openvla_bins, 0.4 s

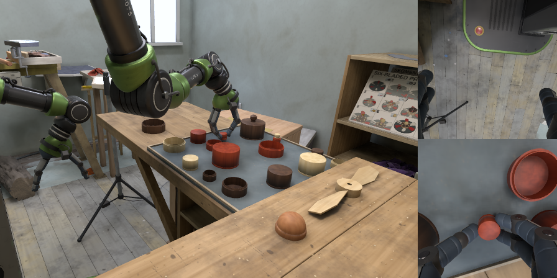R 51 -21 1026, -4 93 37, -93 10 -35, 18, tips 0 -18 145, 12 18 147, -12 17 147. L -470 131 955, -4 93 37, -78 20 -59, 126, tips 0 75 145, 12 -74 147, -12 -74 147. Base. Camera 1196, 4 -93 -37

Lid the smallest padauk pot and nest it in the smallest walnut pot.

169 94 117 127 127 130 5 128 128 129 128 127 128 128 127 127 128 128 128 128 128 128 255 128 128 128 128 128 128 128 128 128 128 128 128
